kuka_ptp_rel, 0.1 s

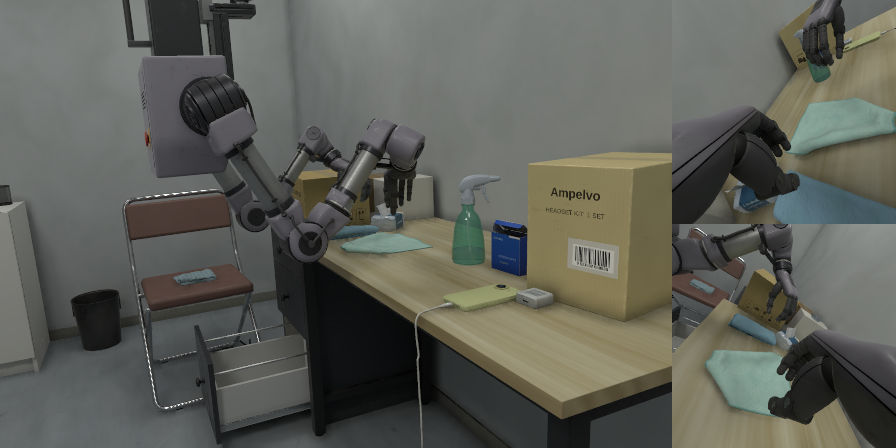R joints 23 1 119 52 -110 -36, 489 -124 884, 6 22 -97, 36 90 23, 32, tips 15 23 124, 23 70 125, 5 70 125, -13 71 122, -33 71 110. L joints 21 -3 120 31 -105 -26, 509 151 872, 6 -14 -99, -69 71 -15, 32, tips 15 -23 125, 23 -71 125, 5 -70 125, -13 -71 122, -33 -71 110. Torso joints 337. Base. Camera -151 -1296 1108, 37 91 -19, 92 -39 -6

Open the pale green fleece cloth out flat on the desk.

R: PTP_REL {A1 1.68, A2 -0.90, A3 -3.10, A4 -1.05, A5 -0.42, A6 -1.95}
R: GRIP(31.4)
L: PTP_REL {A1 1.68, A2 0.42, A3 -2.86, A4 3.17, A5 -0.41, A6 -2.37}
L: GRIP(32.6)
